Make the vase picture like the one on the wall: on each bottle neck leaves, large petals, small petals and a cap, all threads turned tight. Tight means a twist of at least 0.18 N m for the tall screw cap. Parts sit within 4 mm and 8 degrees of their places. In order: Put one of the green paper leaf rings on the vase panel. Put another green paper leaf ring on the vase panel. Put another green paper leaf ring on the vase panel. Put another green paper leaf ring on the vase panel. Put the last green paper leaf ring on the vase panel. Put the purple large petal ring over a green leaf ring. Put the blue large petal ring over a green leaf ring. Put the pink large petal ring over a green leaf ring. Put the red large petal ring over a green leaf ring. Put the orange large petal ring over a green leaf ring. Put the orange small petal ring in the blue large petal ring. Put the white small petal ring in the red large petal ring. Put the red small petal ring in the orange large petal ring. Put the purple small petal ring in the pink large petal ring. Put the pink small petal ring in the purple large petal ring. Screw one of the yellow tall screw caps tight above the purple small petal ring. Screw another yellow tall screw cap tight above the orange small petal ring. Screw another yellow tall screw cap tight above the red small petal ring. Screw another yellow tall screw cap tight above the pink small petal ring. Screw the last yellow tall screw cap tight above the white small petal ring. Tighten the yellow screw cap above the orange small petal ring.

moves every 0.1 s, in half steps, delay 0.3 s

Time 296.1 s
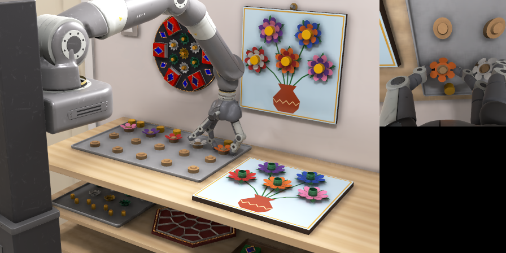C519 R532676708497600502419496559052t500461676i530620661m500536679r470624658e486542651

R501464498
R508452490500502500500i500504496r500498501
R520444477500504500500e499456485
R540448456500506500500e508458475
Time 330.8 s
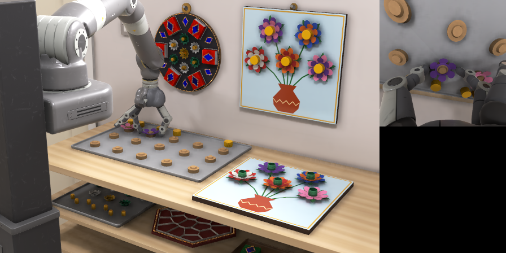C519 R465676752499600507405496531064t500455676i530625657m500542678r470624657e448545672

Rt500505500m500495500
Rt500500501m500499500
Rt500501500i500497503m500496499r500497503
Ri500494505r500494505
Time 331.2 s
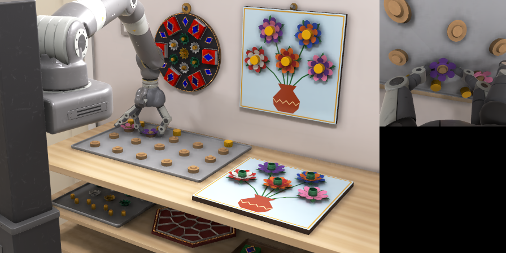C519 R466676752499600507405496531053t500460676i530625657m500537678r470625657e448545672

Rt500503499r500494505
R500494500
R500484500i500495503r500495503
R501470498i500496503r500496503
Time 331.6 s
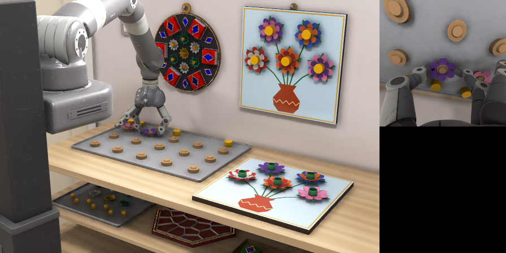C519 R465676752499600507405496531052t500460676i530621661m500536678r470621660e448545672

R504458495
R515448482500504500500
R530442468500506500500
R547452446500508500500
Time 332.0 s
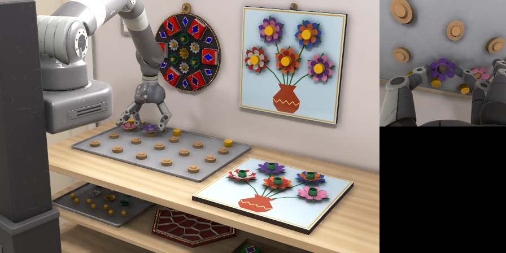C519 R466672751499600507405496531051t500461676i530615664m500536678r470615664e448542671

R561468430500510500500i500499501r500499501
R570484422499510502500
R571496420497510501500
R571500420498510499500e535470470
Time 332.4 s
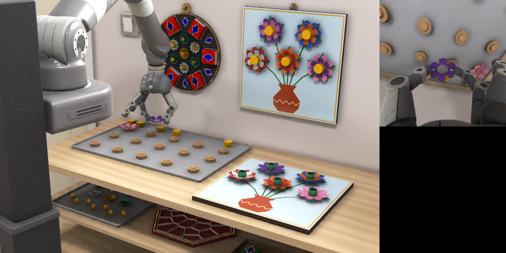C519 R474661742499600508407496536051t500461676i530615665m500536678r470615665e451529666

R570500422500510500500e536472468
R571500420500510500500
R573500419498510499500
R572500418498512499500
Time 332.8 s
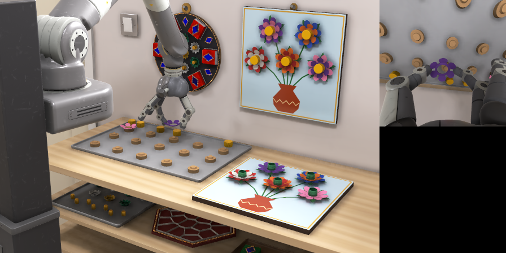C519 R489659725500600508410496543051t500461676i530614666m500536678r470614665e461519658

R569500420498512499500
R571500420500510500500
R571500420499510502500
R571500420497510501500
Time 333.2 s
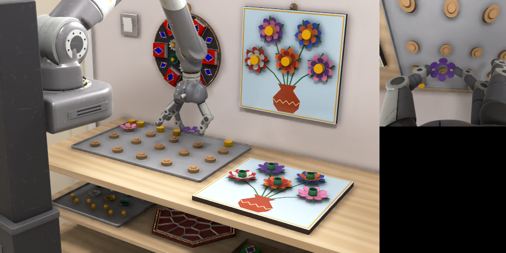C519 R505660706501600508414497551051t500461676i530614666m500536678r470614665e470514650

R570500422498510499500
R570500422500510500500e535494459
R569500420500510500500
R571500420500512500500
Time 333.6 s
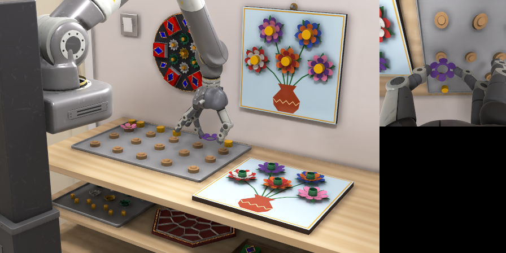C519 R521660688501600507418496558051t500461676i530614666m500535678r470614665e481512640

R571500420500512500500
R571500420500510500500
R571500420500510500500
R571500420499510497500
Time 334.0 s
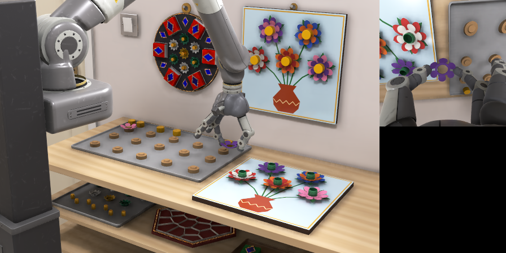C519 R537660671501600508424496564051t500461676i530614666m500535678r470614665e489511630

R571500420499510497500
R569498420500510500500
R571498420500510500500e529518457
R571500420500512500500e526520460
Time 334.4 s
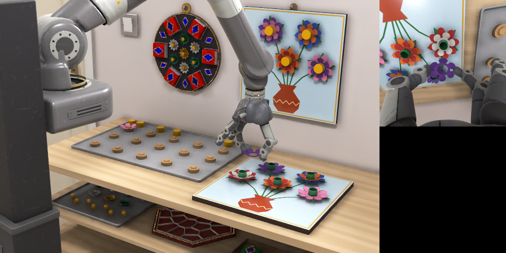C519 R553660653502600507429497570051t500461676i530614666m500535678r470614665e497513618

R570500422500512500500e527522458
R571502420501510498500e527526456
R569504420501510498500
R561510430500510500500
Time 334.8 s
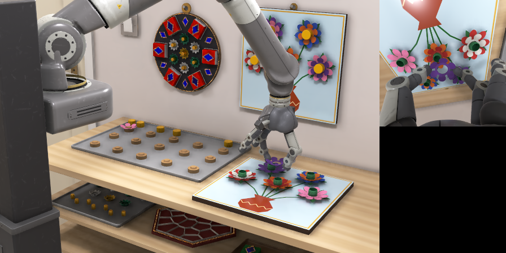C519 R569659635502600507435496576051t500461676i530614666m500535678r470614665e504517608

R551516443498510499500
R537522460499510497500
R525526475501510498500
R513524485500508500500
